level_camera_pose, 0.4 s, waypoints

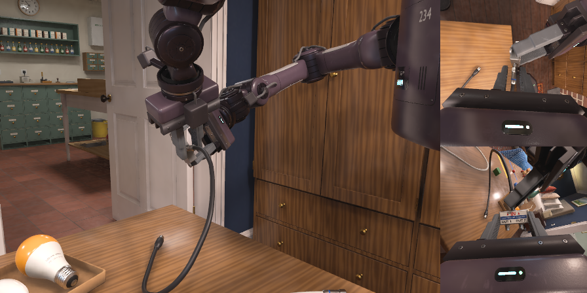R -61 132 658, -44 29 -85, -50 -86 -4, 54. L -53 127 621, 4 86 51, 78 -35 52, 23. Base. Camera 294, 0 20 98, 100 -1 0
R485533414456529415450414496054 L487532405504586551578465552023 B500500500

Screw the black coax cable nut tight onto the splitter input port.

R485533415457529415450414496040 L487532405535554576537417542023 B501500500
